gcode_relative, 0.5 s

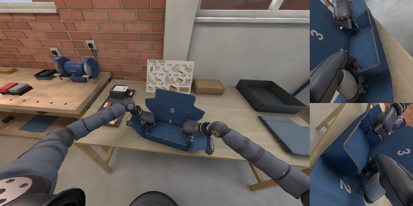R 513 -112 36, 38 -2 -92, 16 99 4, 0, tips 17 37 107, 19 52 109, 7 45 62, -10 43 56, -22 42 51. L 501 129 34, 3 -1 -100, -18 98 -1, 0, tips 17 -36 105, 19 -51 108, 6 -45 63, -10 -42 56, -22 -42 51. Base. Head 11 43. Camera 128 16 616, 72 15 -68, 20 -98 0

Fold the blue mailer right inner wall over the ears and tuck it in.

T1 G91 G1 X0.0 Y0.0 Z0.0 A0.0 B0.0 C0.0 S14.2
T1 M100 (thumb) 0.8 -9.0 0.1
T1 M100 (index) -2.1 13.5 0.0
T1 M100 (middle) -0.5 -0.5 7.1
T1 M100 (ring) 0.2 -1.7 5.7
T1 M100 (little) -0.2 -1.1 4.6
T2 G91 G1 X0.0 Y0.0 Z0.0 A0.0 B0.0 C0.0 S0.1
T2 M100 (ring) -0.5 -0.9 -0.5
